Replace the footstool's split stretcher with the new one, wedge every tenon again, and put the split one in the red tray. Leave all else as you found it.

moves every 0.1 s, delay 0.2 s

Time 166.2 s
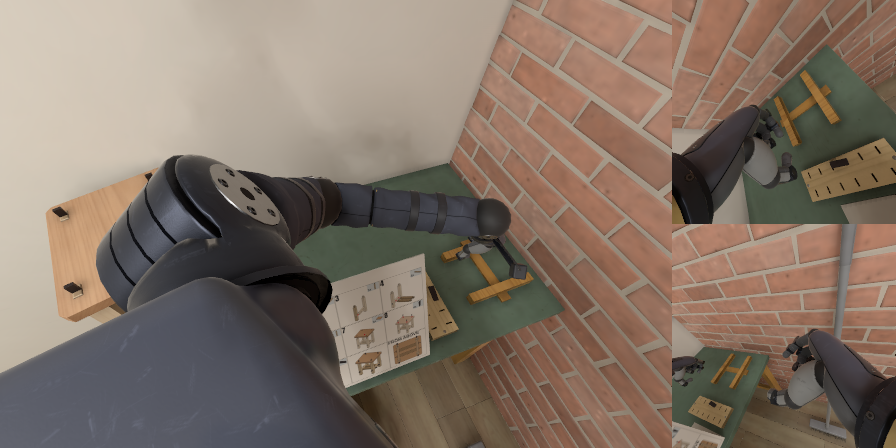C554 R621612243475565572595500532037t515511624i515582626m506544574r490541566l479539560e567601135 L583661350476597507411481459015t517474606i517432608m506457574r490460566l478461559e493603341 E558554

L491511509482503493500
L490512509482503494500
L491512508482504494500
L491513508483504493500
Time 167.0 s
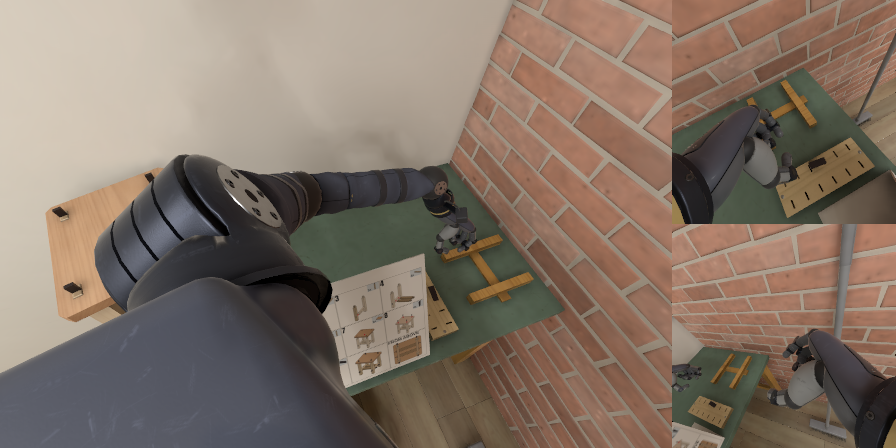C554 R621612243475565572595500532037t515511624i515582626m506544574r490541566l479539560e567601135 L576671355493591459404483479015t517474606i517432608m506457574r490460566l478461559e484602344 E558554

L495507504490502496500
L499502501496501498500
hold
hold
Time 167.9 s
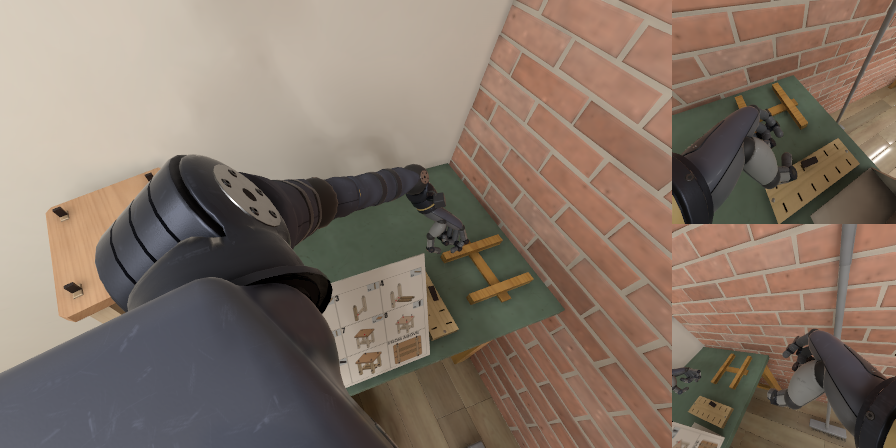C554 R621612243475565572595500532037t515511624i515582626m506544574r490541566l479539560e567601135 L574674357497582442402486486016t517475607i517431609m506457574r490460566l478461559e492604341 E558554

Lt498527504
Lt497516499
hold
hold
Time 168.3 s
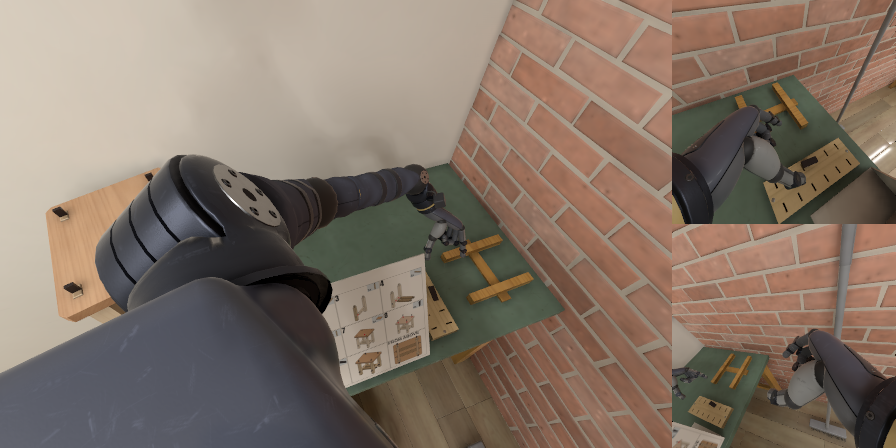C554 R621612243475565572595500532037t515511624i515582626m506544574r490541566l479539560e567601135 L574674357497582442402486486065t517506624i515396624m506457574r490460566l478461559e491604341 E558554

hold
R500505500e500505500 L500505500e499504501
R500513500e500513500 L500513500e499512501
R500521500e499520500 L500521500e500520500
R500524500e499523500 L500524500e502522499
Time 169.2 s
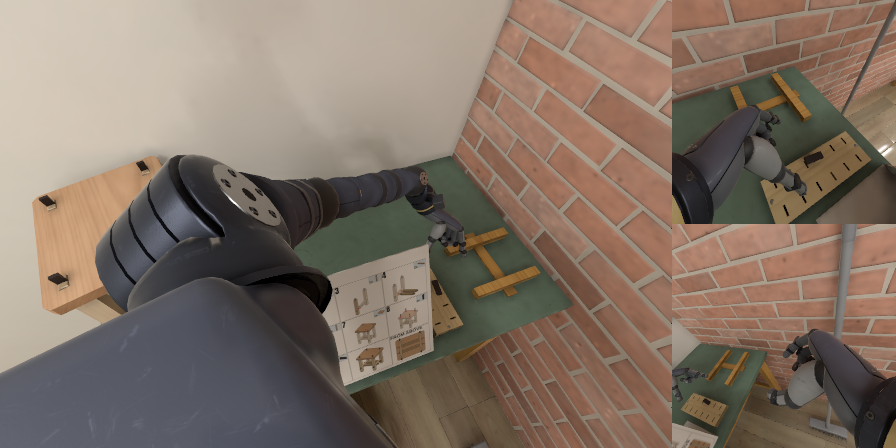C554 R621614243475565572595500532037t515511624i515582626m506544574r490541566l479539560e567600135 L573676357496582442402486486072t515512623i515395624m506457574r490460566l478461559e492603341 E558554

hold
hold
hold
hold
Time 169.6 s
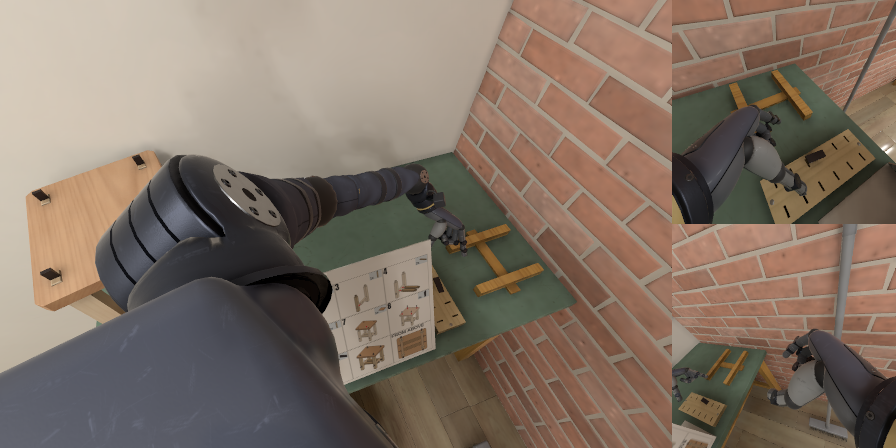C554 R621612244475565572595500532037t515511624i515582626m506544574r490541566l479539560e567601135 L573674357496582442402486486072t515512623i515395624m506457574r490460566l478461559e491603342 E558554

R500501500 L499503495499500500500t500493501i500507501
L498505489498500499500t500489501i500511501
L497505486497500499500t500487501i500512501
L497504487497500499500t500487500i500513500
L497505487498501499500t500488500i500514500
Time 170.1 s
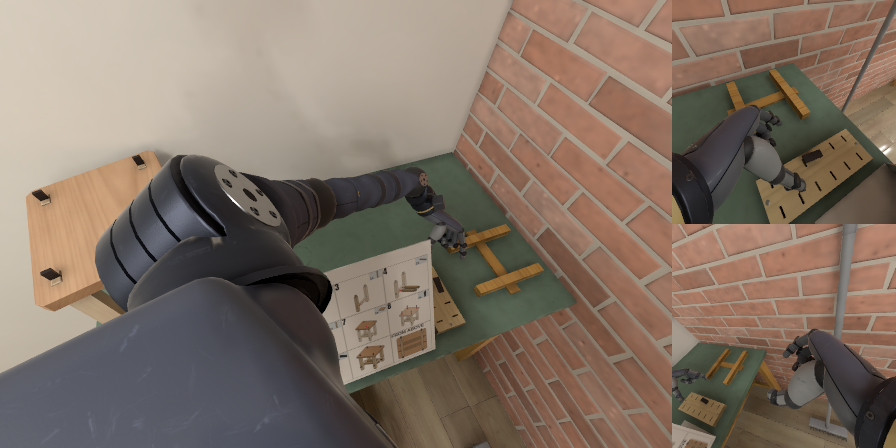C554 R621612243475565572595500532037t515511624i515582626m506544574r490541566l479539560e567601135 L573675355497581441402486487062t515506624i515402625m506457574r490460566l478461559e490604341 E558554

L497506488498501499500t500487500i500513500
L497506488497500499500t500487500i500513500
L497505488497500499500t500489500i500512500
L498502492t500491500i500512500
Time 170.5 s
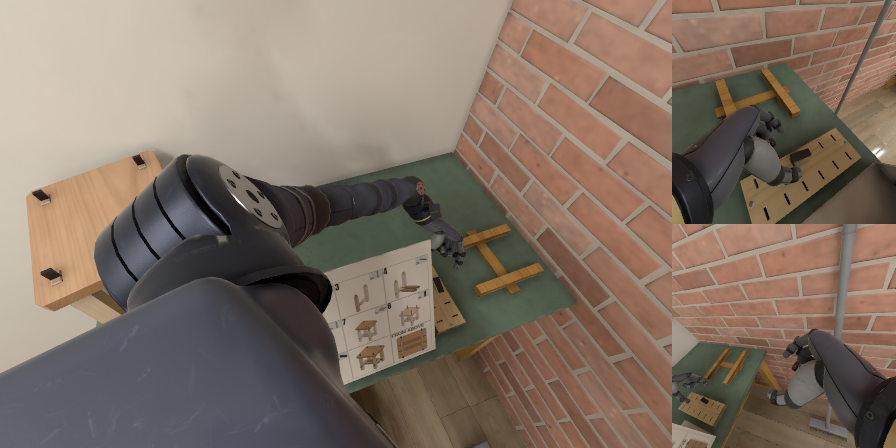C554 R621612244475565572595500532037t515511624i515582626m506544574r490541566l479539560e567601135 L572677349497579438402487488038t515491624i515418625m506457574r490460566l478461559e488607339 E558554

Lt500491500i500505500
Lt500492500i500504500
Lt500498499i500505499
Lt501488497i502517496m500500498r500499498l501500499
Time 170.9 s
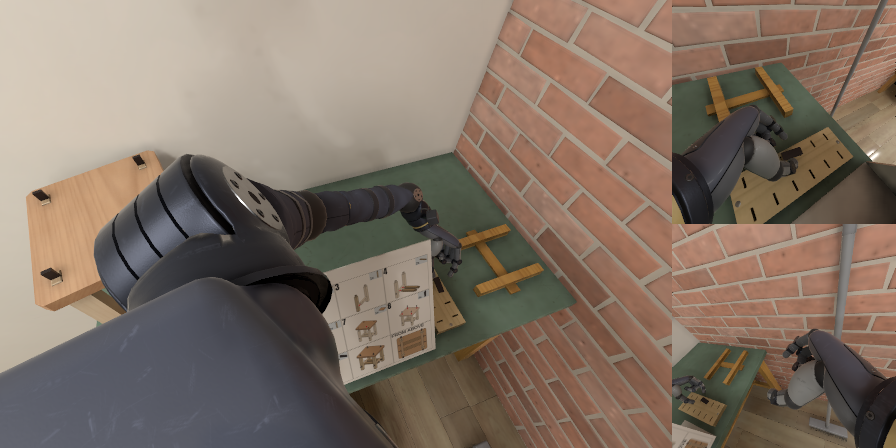C554 R621612244475565572595500532037t515511624i515582626m506544574r490541566l479539560e567601135 L571679346498577436401488488019t515478624i515431625m506457574r490460566l478461559e487608338 E558554

Lt500496499i500503499m500500501r499500500l501500500
Lt501486497i502510497m500500498r500500498l500500499
Lt499504502i499491503m500500501r500500501l500500501
Li499493502m500500501
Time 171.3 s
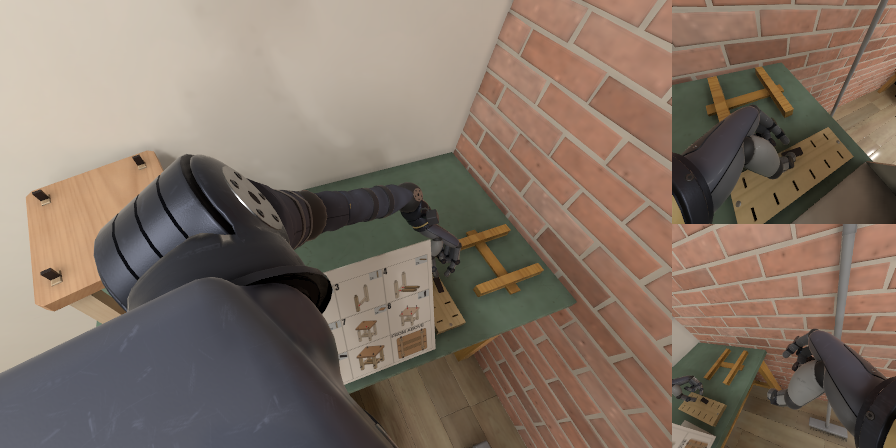C554 R621612244475565572595500532037t515511624i515582626m506544574r490541566l479539560e567601135 L571679346498577436401488488004t516468623i516442623m506457573r490460565l479461559e487608338 E558554

Lt499508502
hold
hold
L498507501500498499500
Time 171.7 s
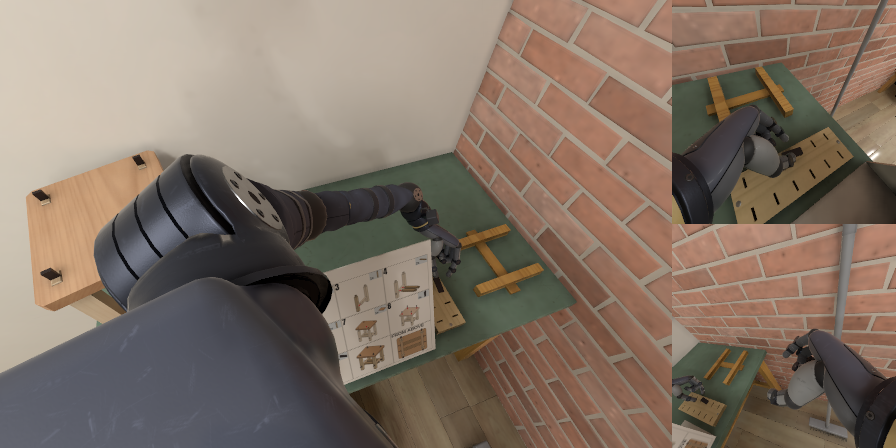C554 R621612244475565572595500532037t515511624i515582626m506544574r490541566l479539560e567601135 L571679346498577436401488488011t515471624i515434625m507457574r490460566l479461559e487608338 E558554

L497513501501497497500
L496515500501497497500
L498512500500497498500
L499510500500498499500
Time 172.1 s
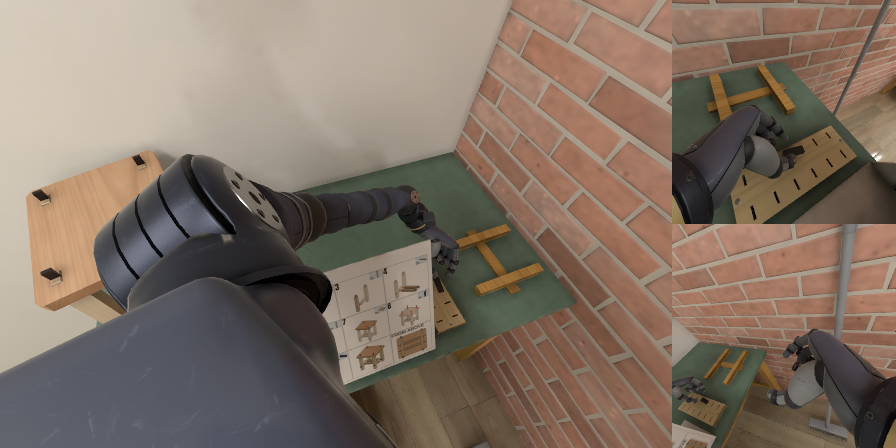C554 R621612244475565572595500532037t515511624i515582626m506544574r490541566l479539560e567601135 L570681346501577437401490486012t515472624i515434625m507457574r490460566l479461559e486609336 E558554

L500507500
L500504500
hold
hold
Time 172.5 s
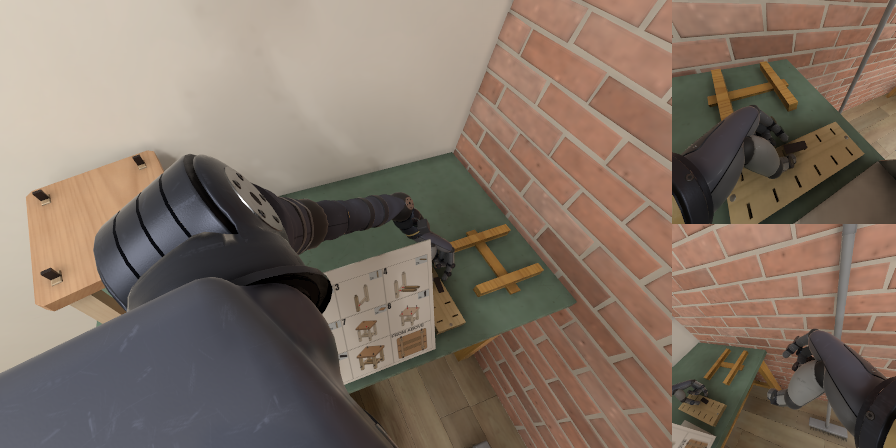C554 R621612244475565572595500532037t515511624i515582626m506544574r490541566l479539560e567601135 L570686346504578437402492483013t515473624i515434625m507457574r490460566l479461559e487611335 E558554

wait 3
Lt498500500
hold
hold
Lt499495500i500504500
hold
Li500504500
R500500500 L500501499t499494499i500505500
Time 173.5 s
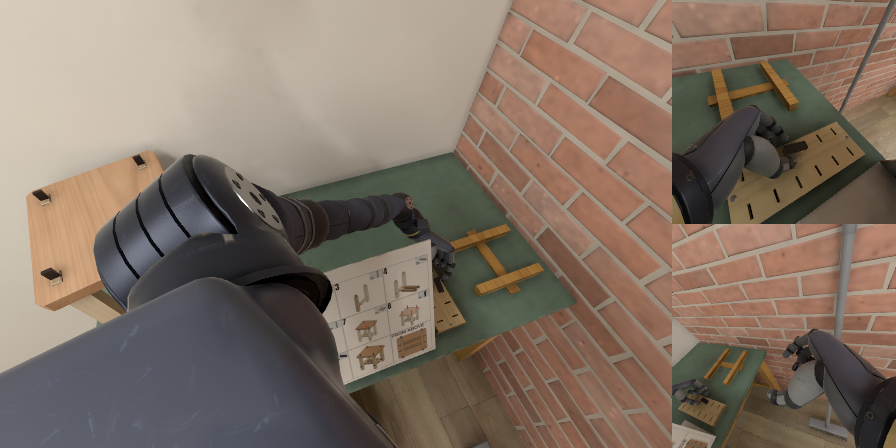C554 R621612244475565572595500532037t515511624i515582626m506544574r490541566l479539560e567601135 L570686347504578437402492483013t516473625i515434625m507457574r490460566l479461559e488611335 E558554

Lt499494499
Lt499495500i501505500
Lt499496500i501505500
Lt499497499i501504499m500500499
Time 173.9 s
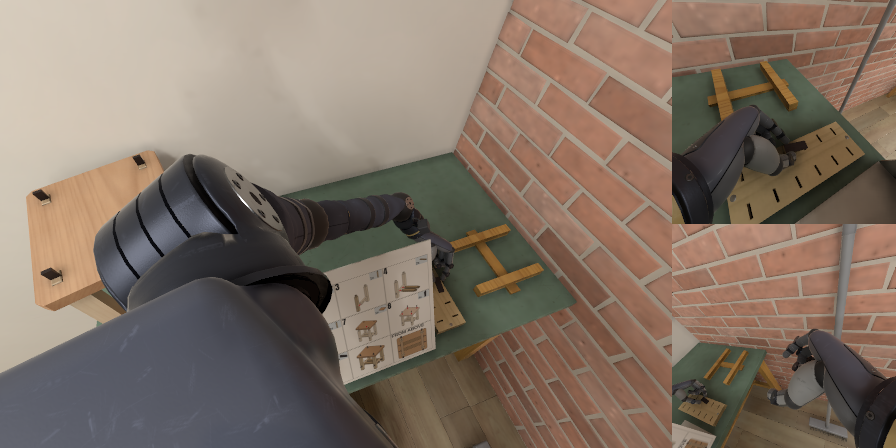C554 R621612243475565572595500532037t515511624i515582626m506544574r490541566l479539560e567601135 L570686346504578437402492483005t517468624i516440626m507457574r490460566l479461559e488611335 E558554

Lt499493497i501508497m500500497r500500498l500500498
Lt499490496i501509496r500500497l501500497
Lm500500497
Lt499489497i501509497m500500497r500500497l501499497
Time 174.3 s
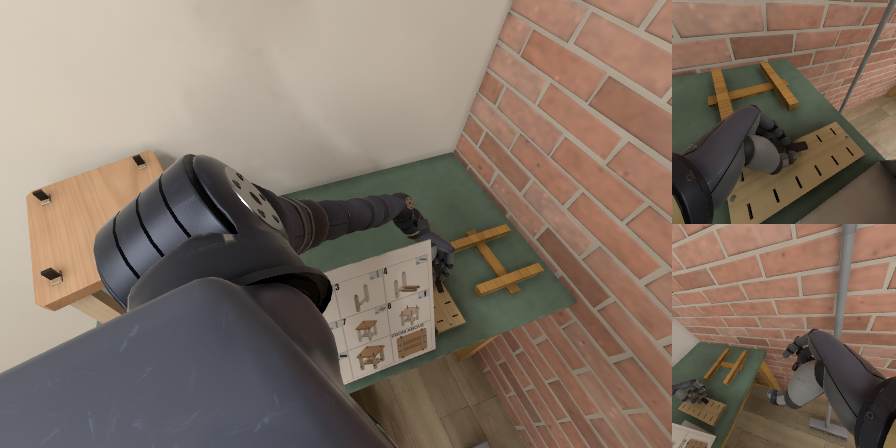C554 R621612243475565572595500532037t515511624i515582626m506544574r490541566l479539560e567601135 L570686346504578437402492483004t517468625i516442626m507457573r490460566l479461559e488611335 E558554

Lm500500497r500500497
Lt498493498m500500497l500500498
Lm500500497r500500497l500500498
L499500500
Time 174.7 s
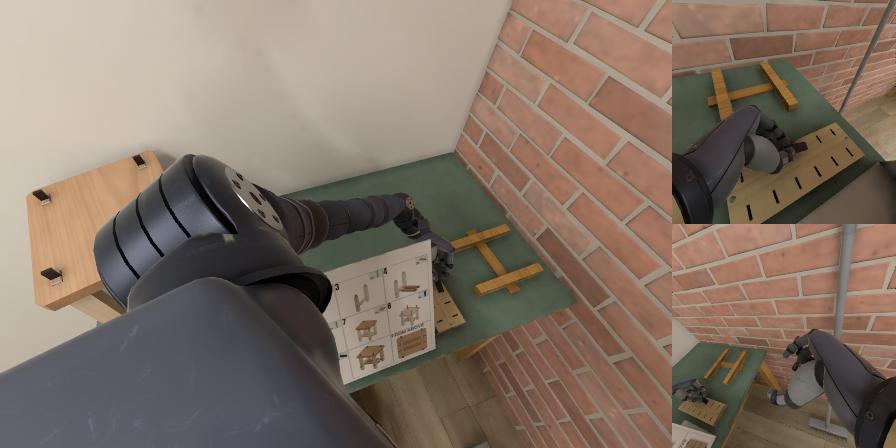C554 R621612244475565572595500532037t515511624i515582626m506544574r490541566l479539560e567601135 L570685346504578437402492483000t518462623i516443625m507456570r490460562l479460555e488611335 E558554

L499497500m500500497r500499497l500499498
L499493500
L499490500t500495499i501505499m500500497l500499498
L500488500t501497500i500501500m500499498r499499499
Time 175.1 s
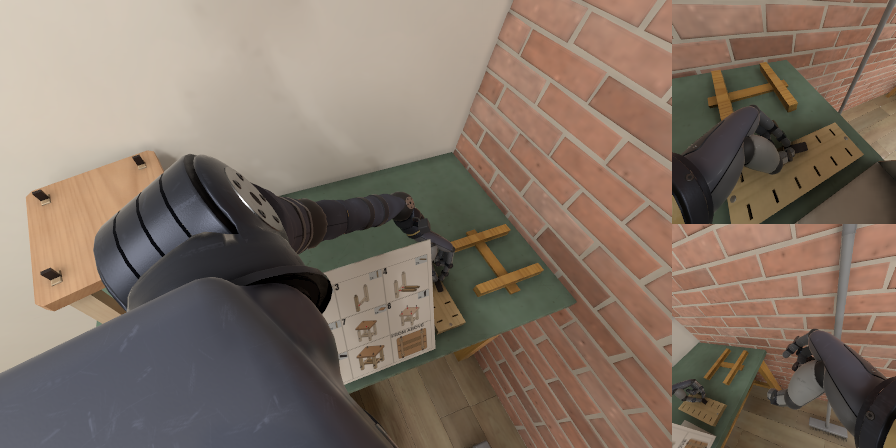C554 R621612243475565572595500532037t515511624i515582626m506544574r490541566l479539560e567601135 L570685346504578437402492483000t516463623i516445624m507456566r490459558l479460553e487611335 E558554

L500486500t502498500i500499501m500499500r499499500l500500501
L500488500t500499500i500501500m500500502r500499501
L500493500t499499500i500503500r500500502
L500498500t499501501i500501501m499501510r500502508l501502507
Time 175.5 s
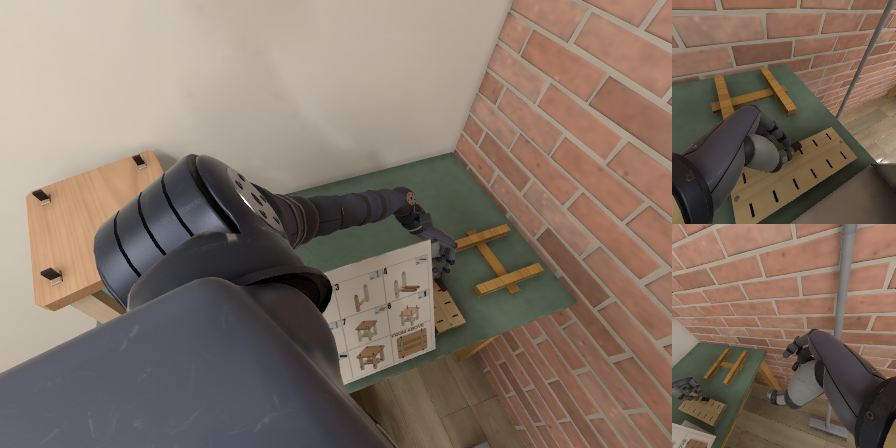C554 R621612243475565572595500532037t515511624i515582626m506544574r490541566l479539560e567601135 L570679346504578437402492483000t516461623i517446625m507455564r490458557l478459552e483610336 E558554

Lt499499501i500502501
Lt499498501r500501506
L500500500t500500501i500501500
L500502500500496502500t500510500i498486501
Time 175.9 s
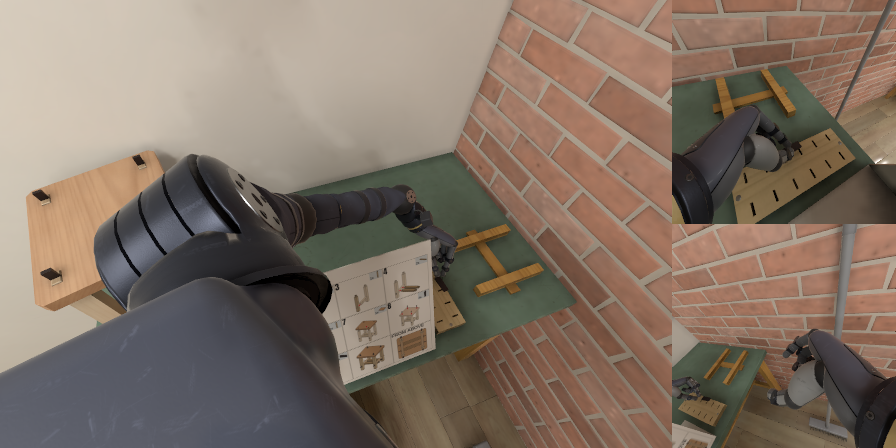C554 R621612243475565572595500532037t515511624i515582626m506544574r490541566l479539560e567601135 L570678346504578437402492483000t515461624i516447626m506457574r490460565l479461559e482609337 E558554

L501504500500490506500t500511500i498483501
L501506500500487508500
L501506500500486509500
L501507500500488508500i500500498
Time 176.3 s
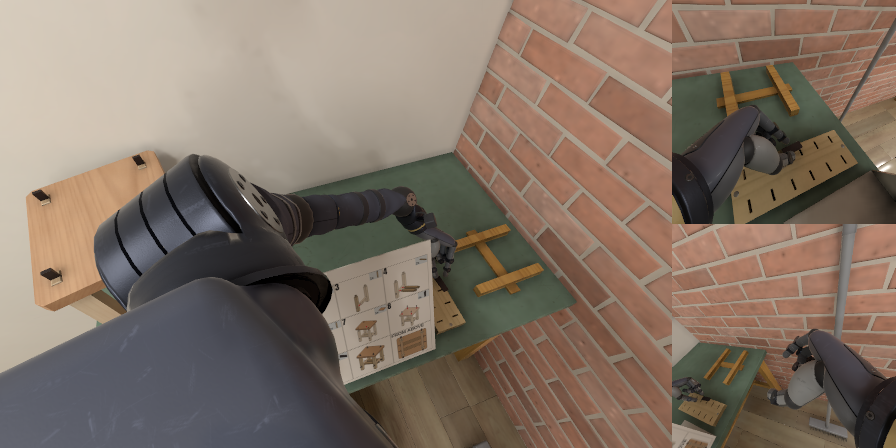C554 R621612243475565572595500532037t515511624i515582626m506544574r490541566l479539560e567601135 L570680346506578438404486474008t515469625i515436628m506456575r490460566l479461560e480610337 E558554

L501506500500490506500
L501506500500493504500
L501506500
L500505500
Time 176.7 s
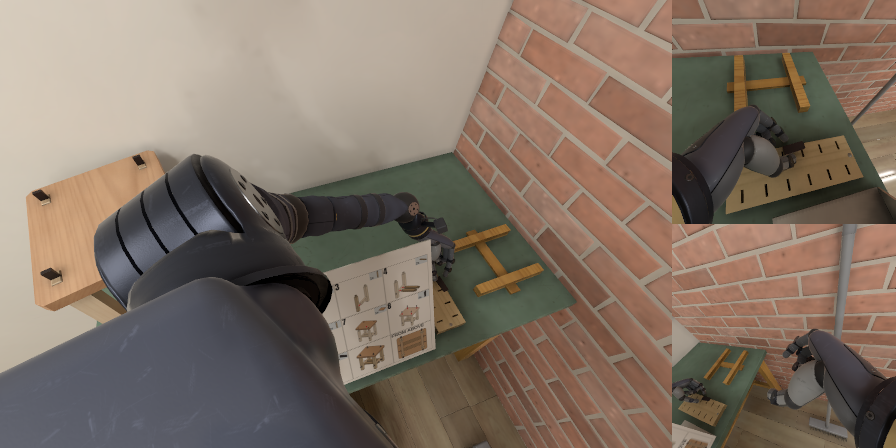C554 R621612243475565572595500532037t515511624i515582626m506544574r490541566l479539560e567601135 L571682346508578439412477459012t515472625i515435625m506456575r490460566l479461560e478609337 E558554

hold
hold
L500502500
L500504500
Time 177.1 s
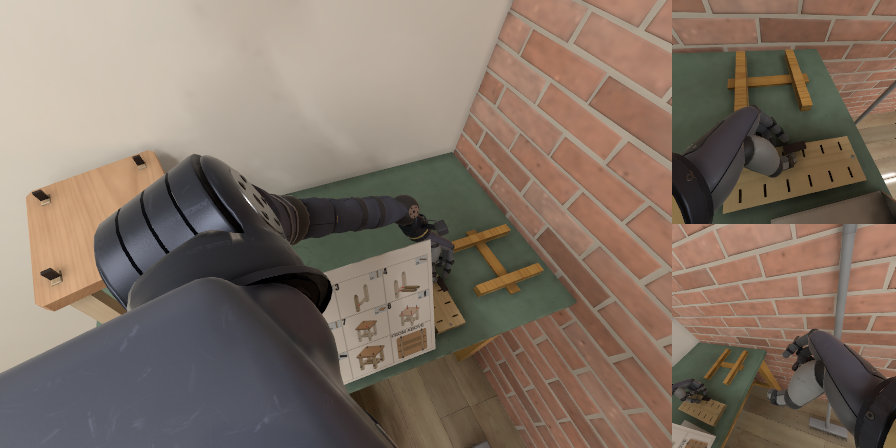C554 R621612243475565572595500532037t515511624i515582626m506544574r490541566l479539560e567601135 L571684347508579439413476458012t515472625i515435625m506456575r490460566l479461560e479610336 E558554

L500504500
L500504500
hold
hold
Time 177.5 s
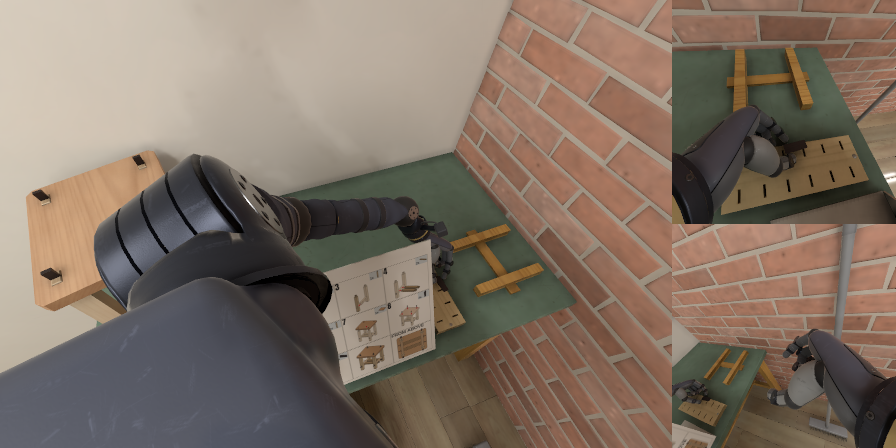C554 R621612243475565572595500532037t515511624i515582626m506544574r490541566l479539560e567601135 L571685346508579439413476458012t515472625i515435625m506456575r490460566l479461560e479610336 E558554

hold
L500501501t500493499i500505500
L500502501
L500501500t500494500
Lt500495500i501505500
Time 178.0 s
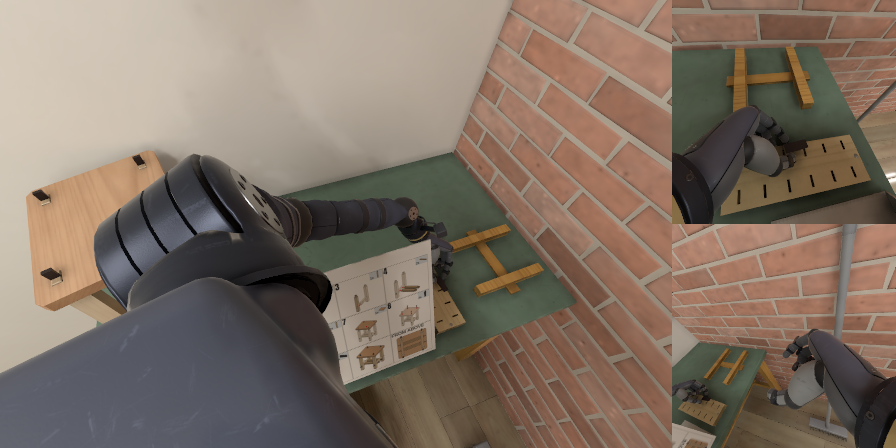C554 R621612243475565572595500532037t515511624i515582626m506544574r490541566l479539560e567601135 L571686347508579439413476458008t515470625i515437625m506456575r490460566l479461560e480610336 E558554

Lt500498499i501503499m500500499
Lt500495498i501506498m500500497r500500498l500499498
Lr500500497l500500497
Li500504499m500500497
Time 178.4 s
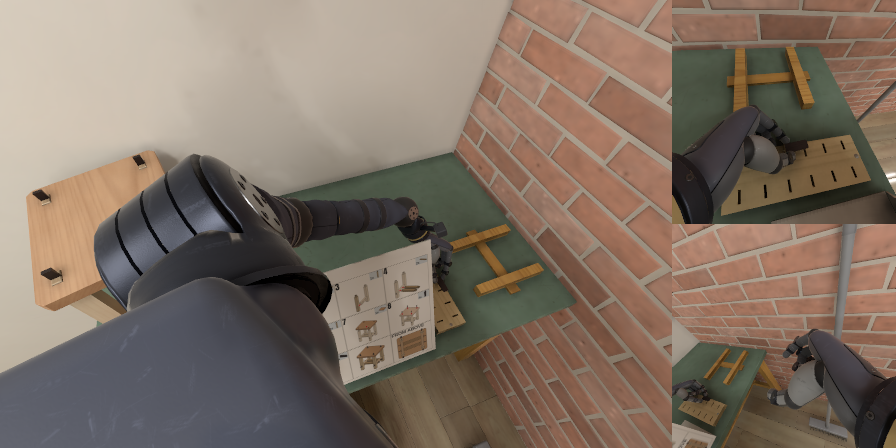C554 R621612243475565572595500532037t515511624i515582626m506544574r490541566l479539560e567601135 L571686347508579439413476458005t516468625i516440625m506456574r490460566l479461559e480610336 E558554

Lt500494499i500504499m500500497r500500497l500500498
L500498499m500500497l500499498
L500495500m500500497r500499498
L500491500
